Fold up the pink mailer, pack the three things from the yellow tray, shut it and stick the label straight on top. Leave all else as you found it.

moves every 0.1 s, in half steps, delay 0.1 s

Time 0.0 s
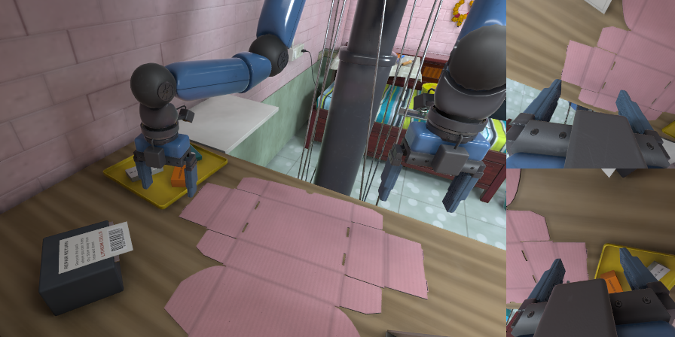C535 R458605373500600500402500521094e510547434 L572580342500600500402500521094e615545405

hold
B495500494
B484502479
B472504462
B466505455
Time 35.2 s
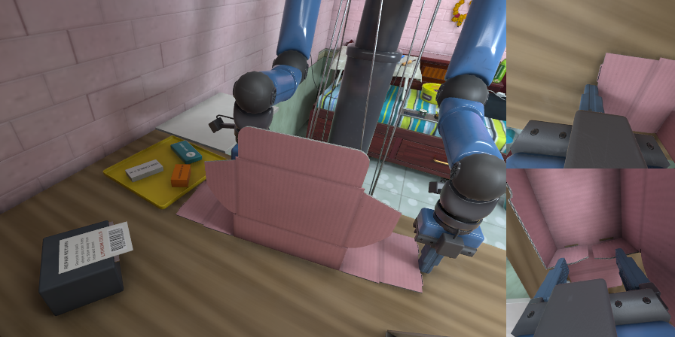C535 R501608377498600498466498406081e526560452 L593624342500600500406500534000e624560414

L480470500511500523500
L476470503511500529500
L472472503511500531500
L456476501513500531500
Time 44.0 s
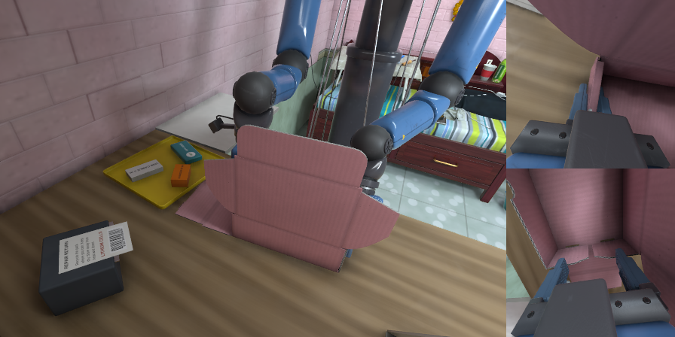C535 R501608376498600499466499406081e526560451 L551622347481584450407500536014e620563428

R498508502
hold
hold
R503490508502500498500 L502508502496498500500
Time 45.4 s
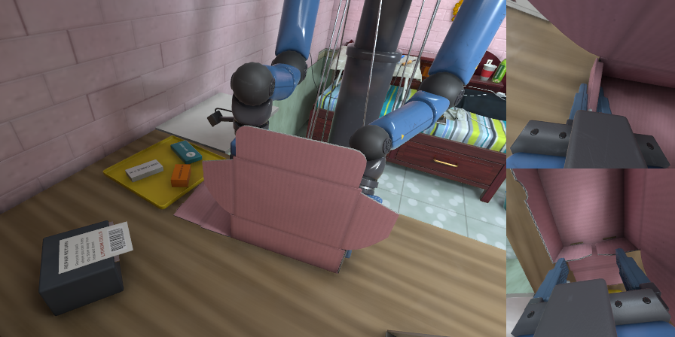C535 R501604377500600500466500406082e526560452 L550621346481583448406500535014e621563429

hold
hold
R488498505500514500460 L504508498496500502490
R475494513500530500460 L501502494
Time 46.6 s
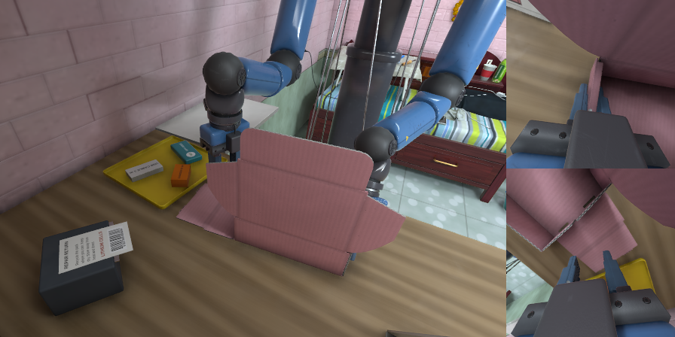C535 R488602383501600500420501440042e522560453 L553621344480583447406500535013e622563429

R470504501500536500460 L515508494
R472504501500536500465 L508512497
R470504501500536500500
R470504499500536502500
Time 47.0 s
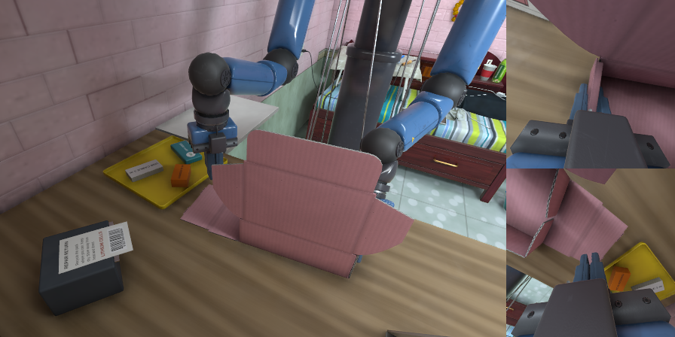C535 R481603383501600500407501464000e520559452 L555621343480583447406500535013e623563430

R472504499500536502500
R472504499500536500500
R470504499500536500500
R470504499500536500500
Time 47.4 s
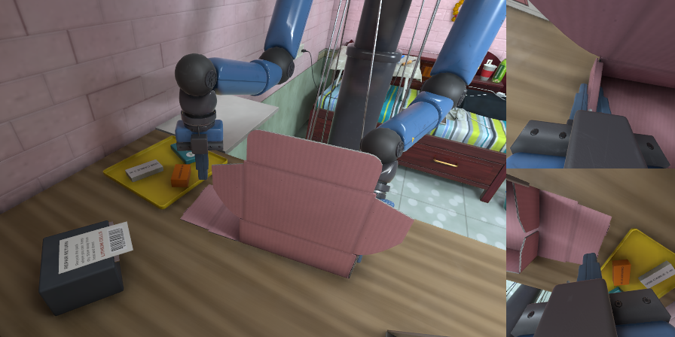C535 R474604383500600500400500492000e517558450 L555621343480583447406500535013e623563430

R470504501500536500500
R472504501500536500500
R470506499500536500500
R472516499500534500500
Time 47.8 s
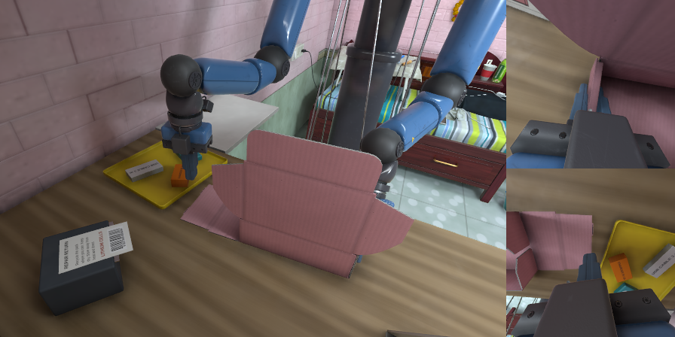C535 R468604384501600499402501520000e513557449 L555621343480583447406500535013e623563430

R482544500500524500500
R492562499500512502500
R498544498
R500514498500502500500
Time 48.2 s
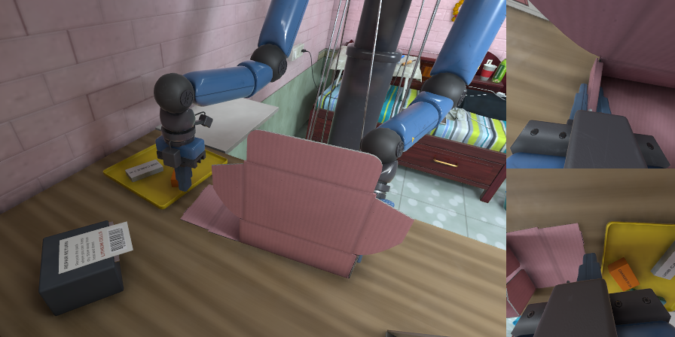C535 R464614384500600500406500535000e512556448 L555621343480583447406500535013e623563430

hold
hold
hold
hold
R499532494500498500500
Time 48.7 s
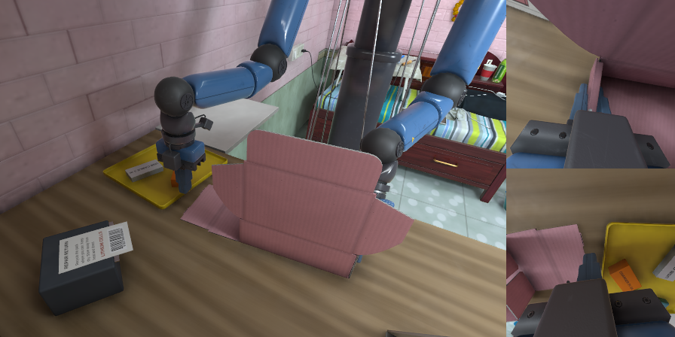C535 R464615384500600499407501536000e511556448 L555621343480583447406500535013e623563430

R497562490
R499558492
R500536496
R500518500
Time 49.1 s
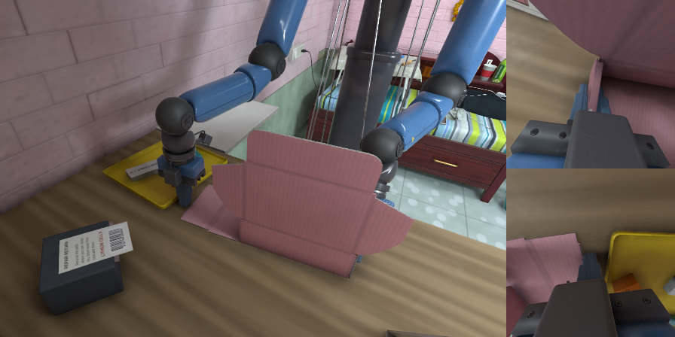C535 R464625383501600500406501535000e510555446 L555621343480583447406500535013e623563430

hold
hold
hold
R510506495
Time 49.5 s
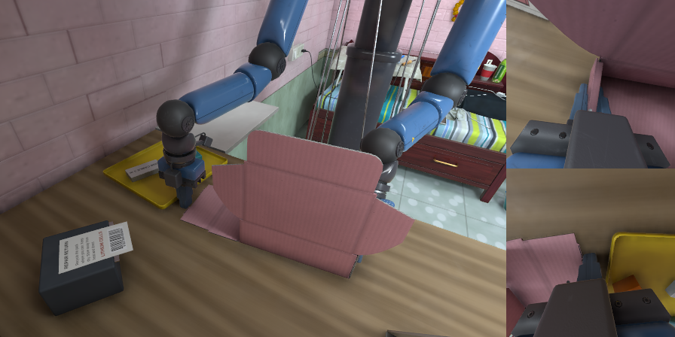C535 R464626383500600499406501535000e510555446 L555621343480583447406500535013e623563430

R517504492
R515504492
hold
R510498495
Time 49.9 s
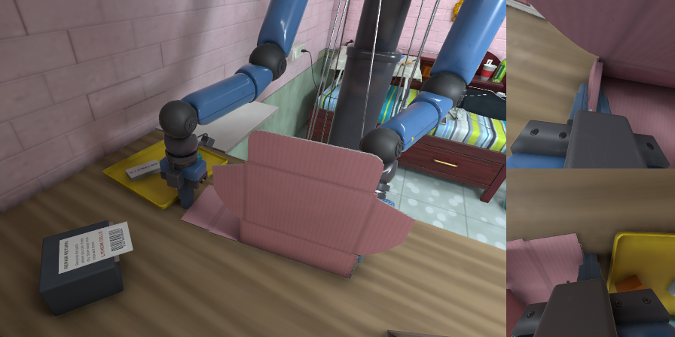C535 R464626382499600500406499535000e511555446 L555621343481583447406501535013e623563430

R510492495
R512482495499498494500
R513476495497498490500
R515472494494500481500
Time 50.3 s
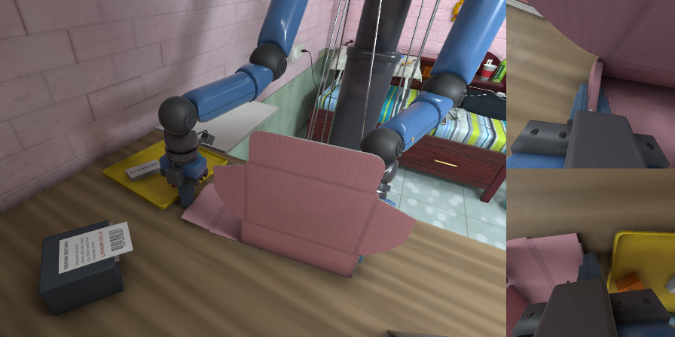C535 R465623382501600499406501535000e511555446 L556621343481583447406501534013e623563430

R519470492491500473500
R523468491489498471500
R529470487489498469500
R542476477488498467500
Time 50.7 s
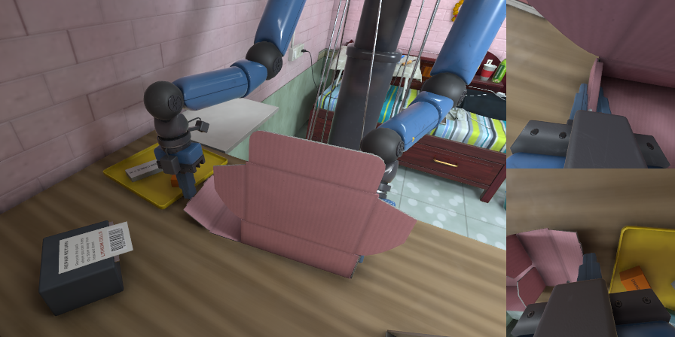C535 R468616381518598492408520534000e508554447 L556621343481583447406501534013e623563430

R551484468488498467500
R552504464489500469500
R549528465491500473500
R529542473494500485500 L496514498
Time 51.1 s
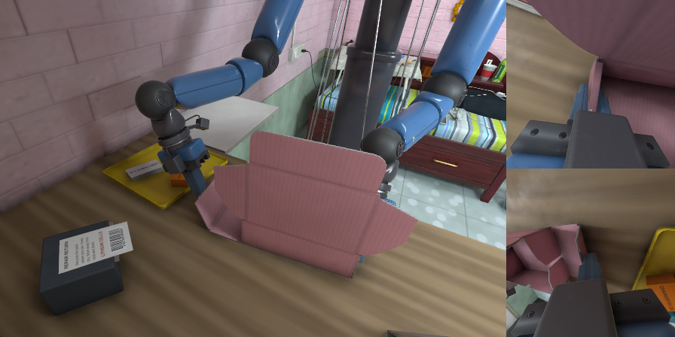C535 R478613375540590485415543532000e505552445 L556621343481583447406501534013e623563430

R514544482
R507544489500500500500
R505536493500500502500
R507508493492504503500
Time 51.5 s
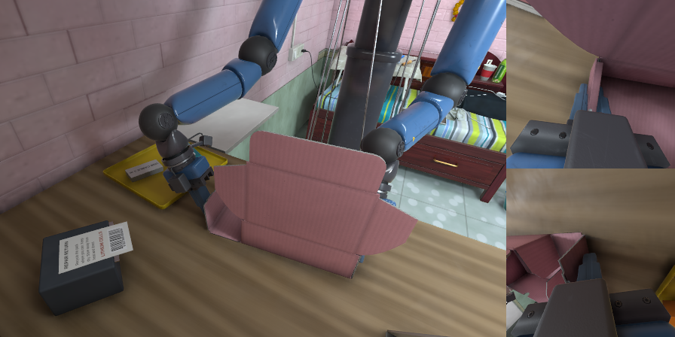C535 R480622372543589484417546531000e504550441 L556621343481583447406501534013e623563430

R511482493482510504500
R517464492476514503500
R523454489472514501500
R531454487472514503500
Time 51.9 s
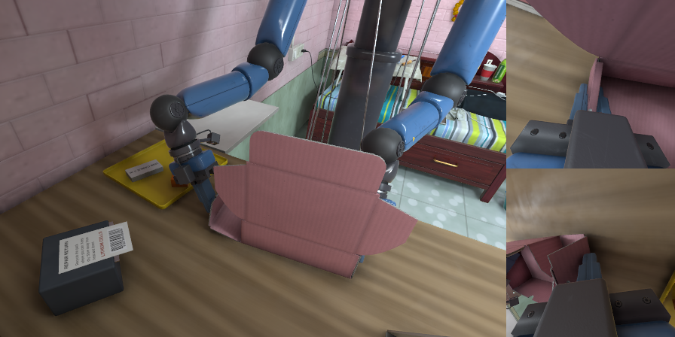C535 R482617371539586468418548531000e509555449 L556621343481583447406501534013e623563430

R538456484473516507500
R546462481473516509500
R552470480475516509500
R548480481477514507500
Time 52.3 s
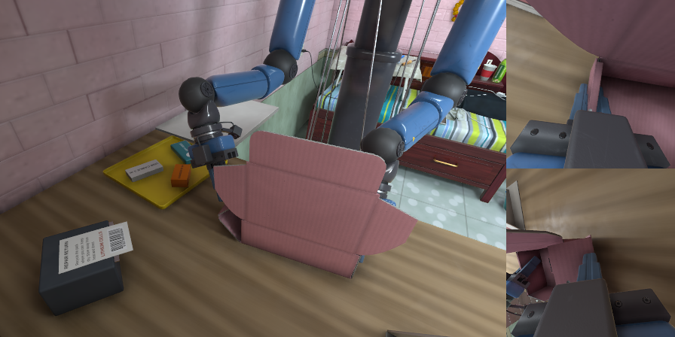C535 R491607368529580447418549530000e521562461 L556621343481583447406501534013e623563430

R542490483479512506500
R533498486485508506500
R523502489492504503500
R513504493498502500500
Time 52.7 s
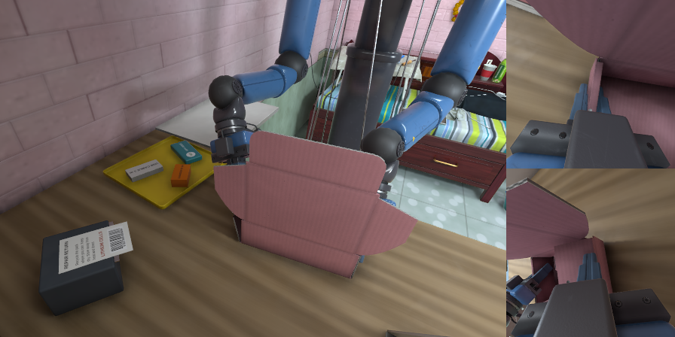C535 R499603366520572433418550529000e530565471 L556621343481583447406501534013e623563430

hold
hold
hold
hold
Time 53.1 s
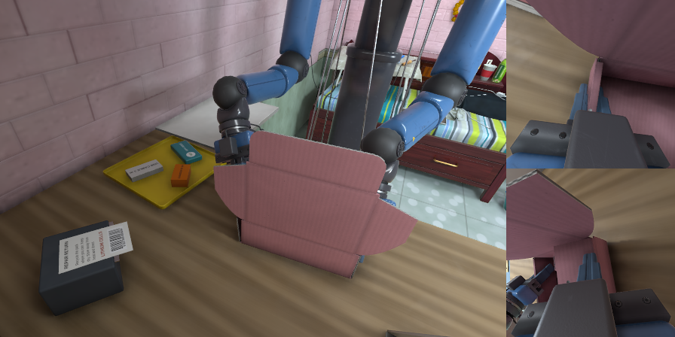C535 R500603365520571433419550530000e531565472 L556621343481583447406501534013e623563430

R502508496500500500540
R505508493500498500540
R505508493502498500540
R501508494502500500540
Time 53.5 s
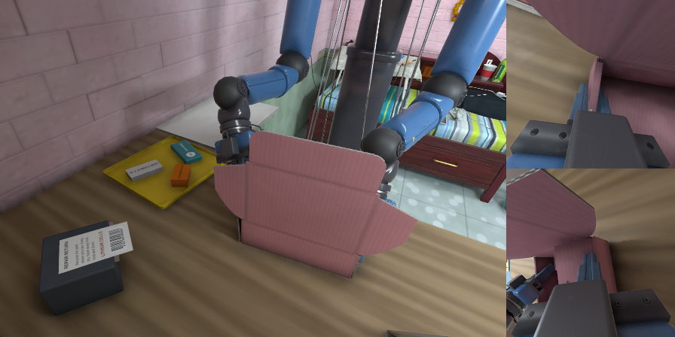C535 R501602365520571432419551528005e531565472 L556621343481583447406501534013e623563430

R500508496502500500533
R502504496502500502500
R513504491505500512500
R523506486508500521500
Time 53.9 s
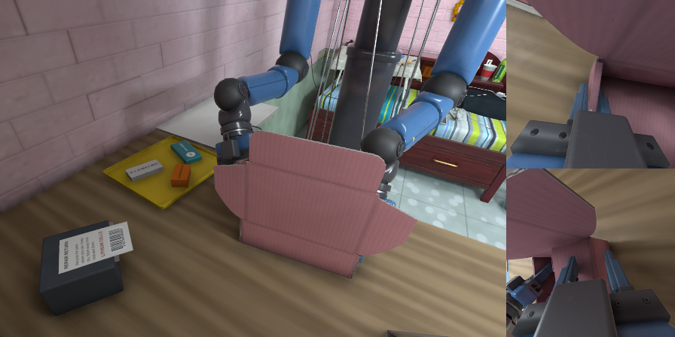C535 R502604364519572433418549530046e531565472 L556621343481583447406501535013e623563430

R522510484511500529500
R517516486514500533500
R509522489514500533500
R503530490512500535500
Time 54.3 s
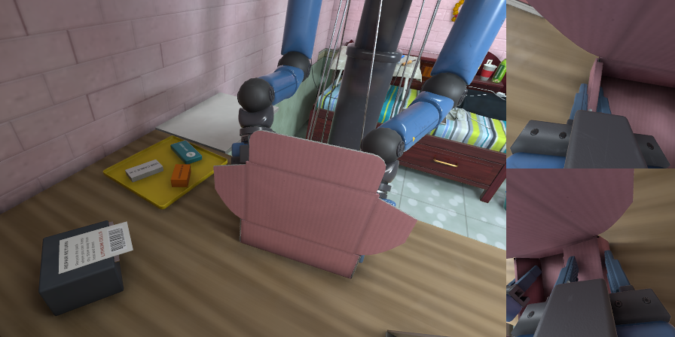C535 R506606362502580440409527533047e532565472 L556621343481583447406501535013e623563430

R499544490512500533500
R499548490513500529500
R497532492508500517500
hold
